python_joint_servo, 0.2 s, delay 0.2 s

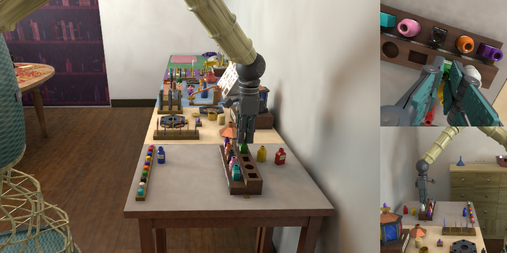R joints 126 6 12 83 -19 -45 33, 864 -184 106, 0 -1 -100, 30 95 -1, 11. Torso joints 460. Camera 430 -911 494, 29 87 -39, 95 -32 0
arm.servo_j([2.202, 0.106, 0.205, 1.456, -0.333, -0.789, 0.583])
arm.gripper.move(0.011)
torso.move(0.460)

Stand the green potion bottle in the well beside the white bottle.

arm.servo_j([2.199, 0.105, 0.205, 1.456, -0.333, -0.786, 0.583])
arm.gripper.move(0.028)
